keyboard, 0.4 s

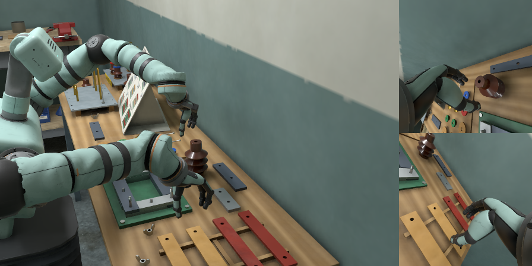R -27 542 819, 0 100 1, 80 0 60, 54, tips 12 6 105, 18 72 105, 4 72 106. L -48 515 1216, -11 99 7, -43 2 -90, 53, tips 13 -7 105, 17 -72 105, 4 -72 105. Base. Camera 1493, -1 40 92, 100 2 0

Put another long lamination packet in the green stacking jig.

L> d72 f17 w3 e16 j1
